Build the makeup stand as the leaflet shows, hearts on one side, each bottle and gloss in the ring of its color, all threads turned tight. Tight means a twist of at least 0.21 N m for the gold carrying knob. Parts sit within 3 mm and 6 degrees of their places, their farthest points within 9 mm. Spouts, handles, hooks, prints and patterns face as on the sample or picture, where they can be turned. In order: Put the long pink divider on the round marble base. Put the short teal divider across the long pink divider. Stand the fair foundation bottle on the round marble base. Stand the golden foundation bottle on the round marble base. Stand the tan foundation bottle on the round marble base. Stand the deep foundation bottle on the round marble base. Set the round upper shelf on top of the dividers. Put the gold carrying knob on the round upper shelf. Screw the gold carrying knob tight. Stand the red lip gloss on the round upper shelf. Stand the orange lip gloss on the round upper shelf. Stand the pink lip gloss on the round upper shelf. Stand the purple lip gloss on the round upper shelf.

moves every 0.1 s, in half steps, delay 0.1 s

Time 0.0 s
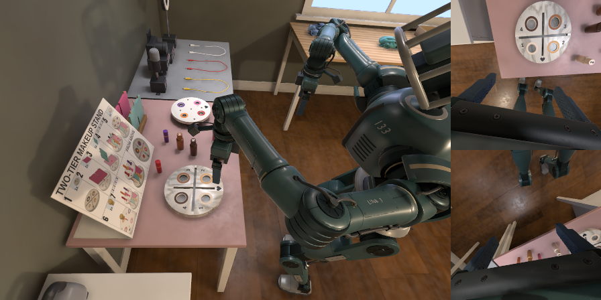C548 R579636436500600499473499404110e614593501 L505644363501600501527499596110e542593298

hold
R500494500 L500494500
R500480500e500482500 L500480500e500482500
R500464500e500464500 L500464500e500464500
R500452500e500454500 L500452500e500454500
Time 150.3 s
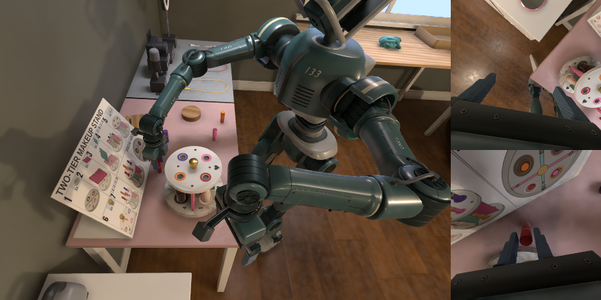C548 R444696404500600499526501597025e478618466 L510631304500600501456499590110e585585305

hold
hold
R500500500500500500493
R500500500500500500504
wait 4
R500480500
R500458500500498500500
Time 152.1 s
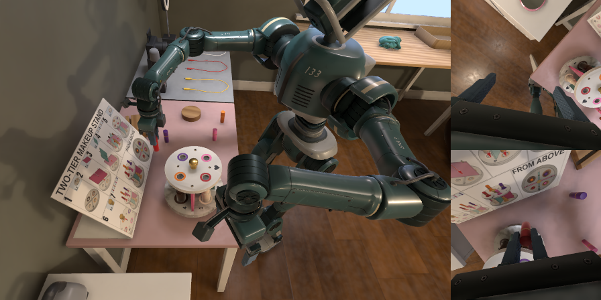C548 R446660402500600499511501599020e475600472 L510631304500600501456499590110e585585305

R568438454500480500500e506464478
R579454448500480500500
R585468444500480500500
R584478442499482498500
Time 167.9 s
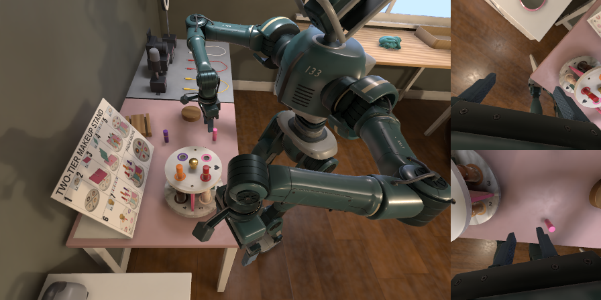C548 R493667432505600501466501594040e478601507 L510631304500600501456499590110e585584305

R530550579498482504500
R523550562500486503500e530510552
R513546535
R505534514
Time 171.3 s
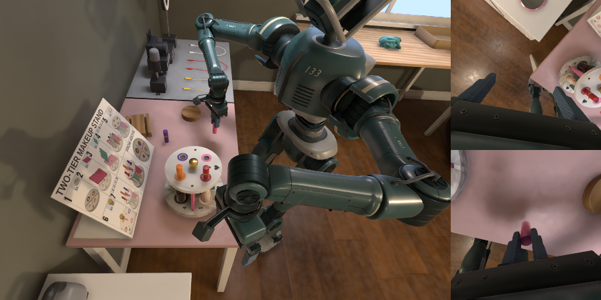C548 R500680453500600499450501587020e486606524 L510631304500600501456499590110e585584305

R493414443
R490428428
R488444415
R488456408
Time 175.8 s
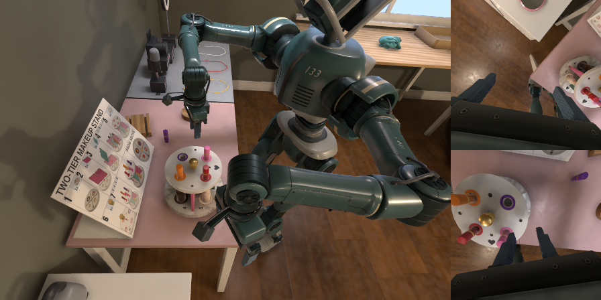C548 R480651407500600500467500594040e474592479 L510631304500600501456499590110e585585305

R438548574500534500500
R436550576500536500500
R436550576500536500500
R438548574501536502500e511516553
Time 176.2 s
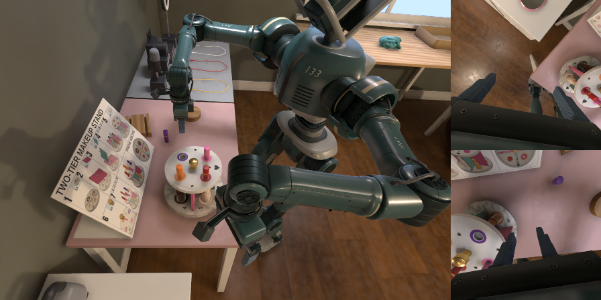C548 R466661423500600499492501600040e475597495 L510631304500600501456499590110e585585305

R438548574501534502500e513514549
R437552573500530500500e513518542
R443554568500526500500e512522533
R448558562500522500500e511518529
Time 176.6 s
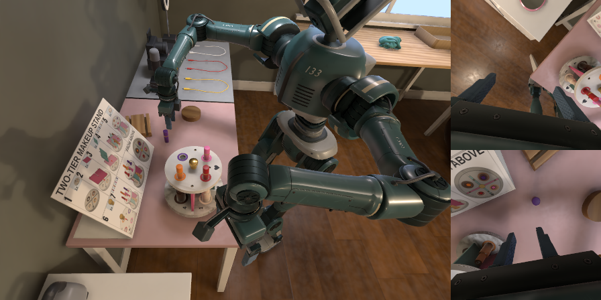C548 R454670437500600500514500599040e478601506 L510631304500600501456499590110e585584305

R461556548500514500500
R477544526501508502500
R491532509
hold
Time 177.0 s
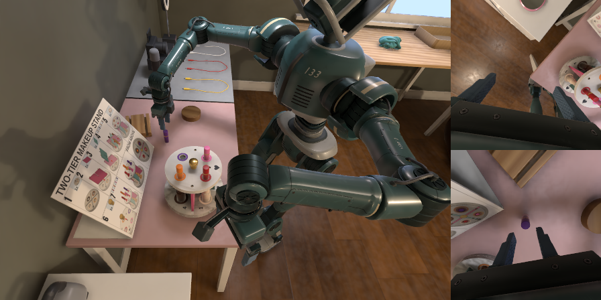C548 R445682447500600500526500597040e479605510 L510631304500600501456499590110e585585305

R502504499
R500500500
hold
R498506501
R496520501
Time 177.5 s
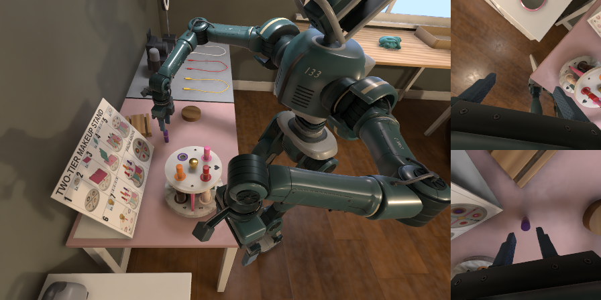C548 R445684447500600500526500597040e479606510 L510631304500600501456499590110e585585305

R494534502
R496544501
R498546501
R500538500
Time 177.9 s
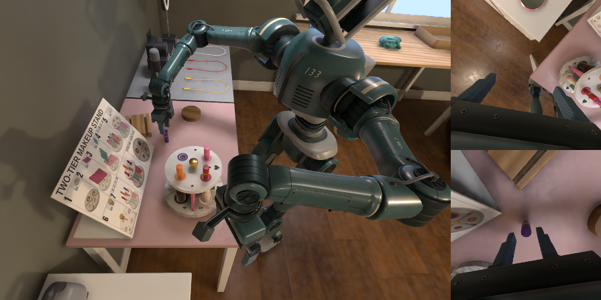C548 R444690448500600500526500597040e479609508 L510631304500600501456499590110e585585305

R500526500
hold
R501504502
R500500500500500500474
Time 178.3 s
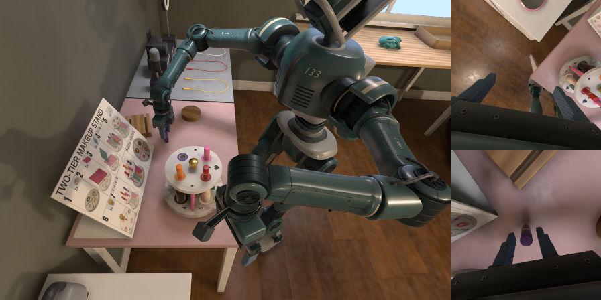C548 R444696448500600500526500597040e479611507 L510631304500600501456499590110e585585305

hold
hold
hold
hold
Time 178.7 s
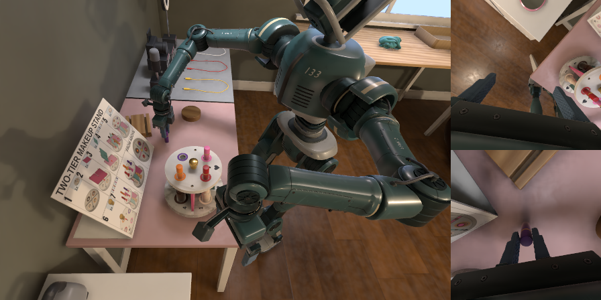C548 R444696448500600500526500597024e479611507 L510631304500600501456499590110e585585305

hold
R500500500500500500493
R500500500500500500504
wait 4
R500482500
R500460500
R500430497500496500500
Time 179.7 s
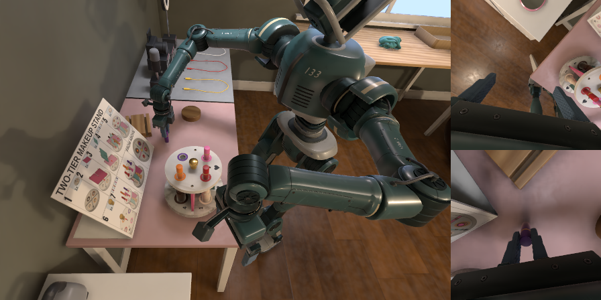C548 R444695448500600500526500597020e479611507 L510631304500600501456499590110e585585305

R504412492500494500500
R508404480500494500500
R514406468500492500500
R523414449499490498500e489462478
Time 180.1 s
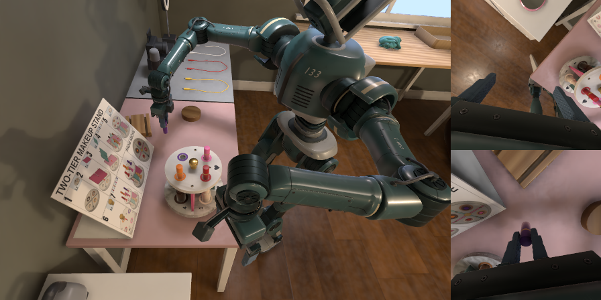C548 R445678446499600500523500597020e479604510 L510631304500600501456499590110e585585305

R530428436500490500500
R535442423502488499500
R541456416502488499500
R542462411500488500500
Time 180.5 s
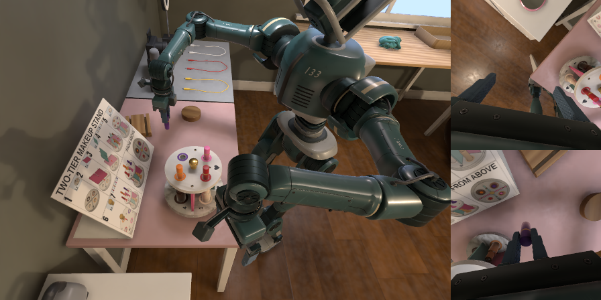C548 R452662433500600500515500599020e476597503 L510631304500600501456499590110e585585305

R543464410498490501500
R543466410499490498500
R542468411499490498500
R543472410500490500500
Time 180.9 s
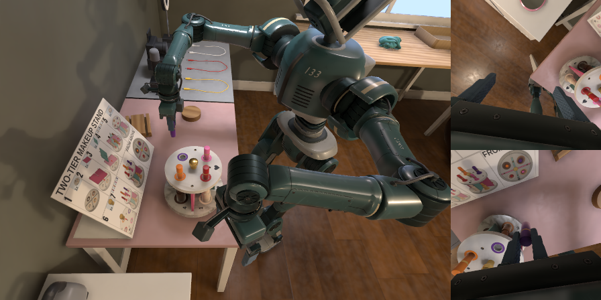C548 R460655416500600500508500600020e474595487 L510631304500600501456499590110e585585305

R541478414498492501500
R533492427498494501500e507490428
R525506445
R513518471
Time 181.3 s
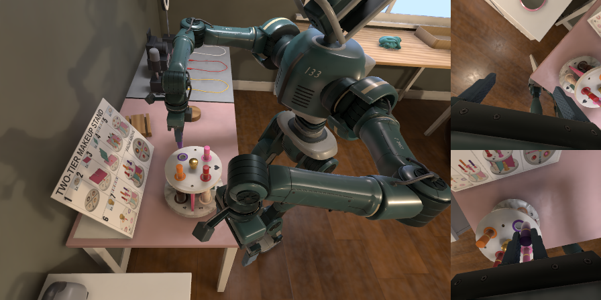C548 R469649398500600500501500600020e475592471 L510631304500600501456499590110e585585305

R506526491
R500518500
hold
hold
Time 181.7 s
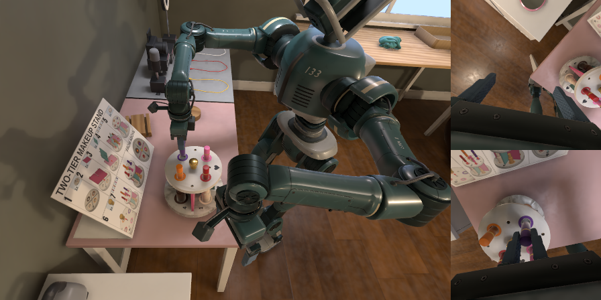C548 R471653392500600500500500600020e476594467 L510631304500600501456499590110e585585305

hold
R500514500
R499528498
R500534500
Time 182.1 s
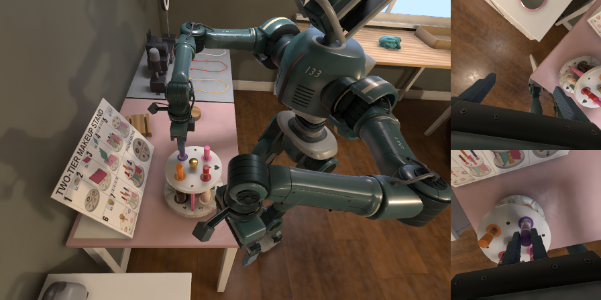C548 R471655392500600500500500600020e475594467 L510631304500600501456499590110e585585305

R500528500500498500500
R500516500
hold
hold
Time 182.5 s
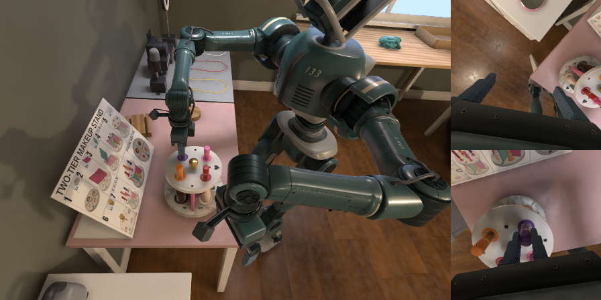C548 R471660392500600499500501600020e475597466 L510631304500600501456499590110e585585305

R500500500500500500510
hold
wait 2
R500498500
R500484500
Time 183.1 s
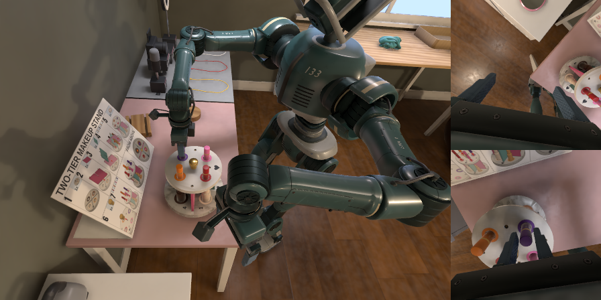C548 R471660392500600500500500600030e475597466 L510631304500600501456499590110e585585305

R501466502
R504454505
R511450512500500500530
R528450532
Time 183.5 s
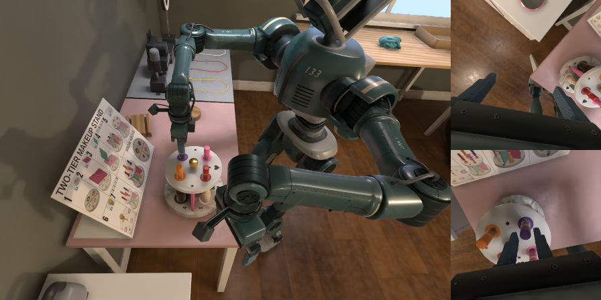C548 R471655392500600499499501600030e475594467 L510631304500600501456499590110e585585305

R546452553
R558458567
R563462570
R560470566
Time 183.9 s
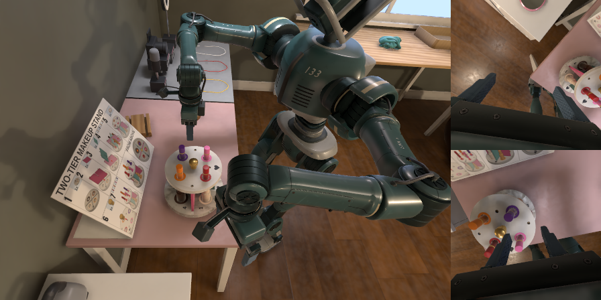C548 R478645401500600499499501600056e475589477 L510631304500600501456499590110e585585305

R552474559
R539482544
R525488528
R512494513
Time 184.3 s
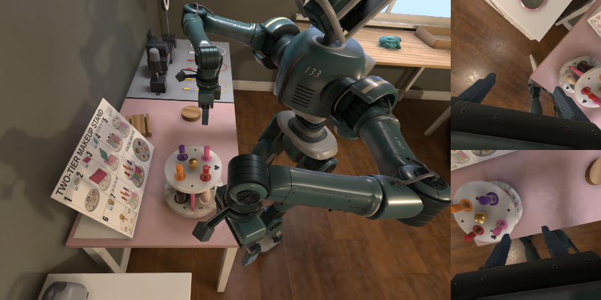C548 R491638415499600499499501600060e475586488 L510631304500600501456499590110e585585305

hold
hold
hold
hold
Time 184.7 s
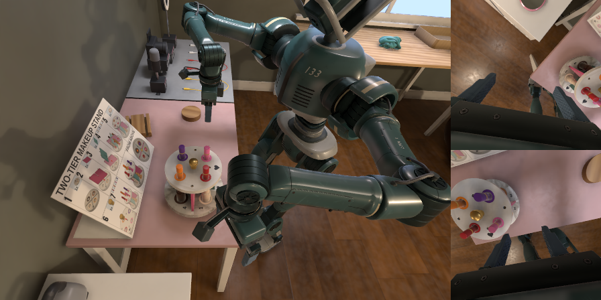C548 R492638417500600500499500600060e475586489 L510631304500600501456499590110e585585305

hold
hold
hold
hold
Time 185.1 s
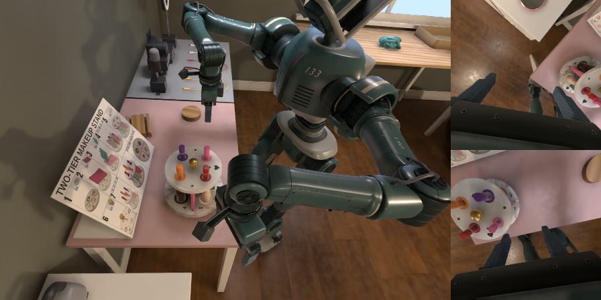C548 R492638417500600500499500600060e475586489 L510631304500600501456499590110e585585305

hold
hold
hold
hold
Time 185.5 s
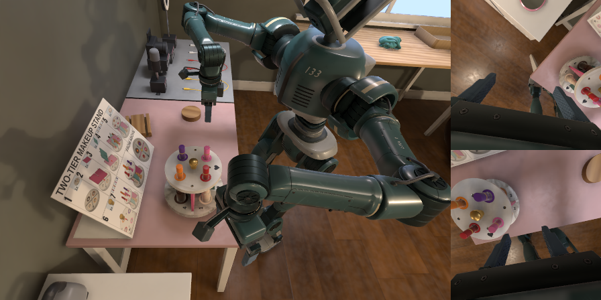C548 R492638417500600500499500600060e475586489 L510631304500600501456499590110e585585305

done
